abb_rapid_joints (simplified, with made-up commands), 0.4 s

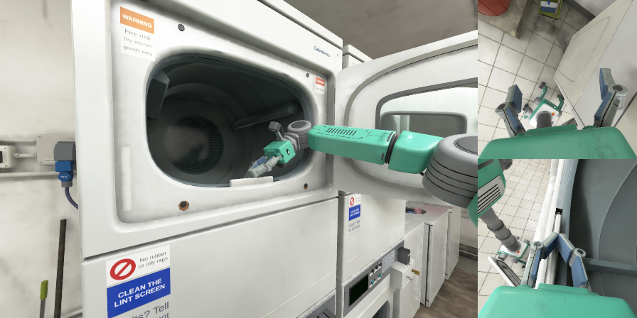R joints 131 36 62 64 -4 -87 106, 537 -193 1501, -18 83 -53, 98 22 1, 0. L joints 139 17 3 113 106 16 111, 527 361 1087, 33 7 -94, 76 -62 22, 116. Torso joints 482. Base. Head -17 2. Camera 131 -27 1555, 96 -29 -4, -29 -96 0
T_ROB_R: MoveAbsJ [131.3,35.7,62.2,64.2,-3.6,-87.3,106.3], v10, fine, tool0;
T_ROB_R: g_MoveTo 0.0;
T_ROB_L: MoveAbsJ [139.1,17.4,3.2,113.5,106.1,15.6,111.3], v10, fine, tool0;
T_ROB_L: g_MoveTo 116.0;
Set_torso [481.6];
Set_base [0.0,0.0,0.0];
Set_head [-16.9,2.0];

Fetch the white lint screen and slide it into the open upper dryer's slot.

T_ROB_R: MoveAbsJ [131.3,35.4,62.0,63.9,-3.6,-87.6,106.4], v20, fine, tool0;
T_ROB_L: MoveAbsJ [138.9,17.6,3.4,113.3,106.2,15.9,111.0], v10, fine, tool0;
Set_base [-0.3,0.1,0.0];
